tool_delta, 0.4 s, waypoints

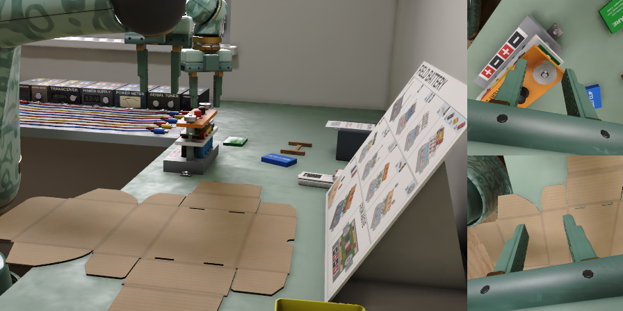R -127 147 992, 0 100 0, 100 0 -7, 44. L -58 226 1288, 1 100 -1, 93 0 38, 44. Base. Camera 352, 1 26 96, 100 -3 0

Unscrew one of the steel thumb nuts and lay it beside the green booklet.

R500501500 L500500501500500599499 B500500500
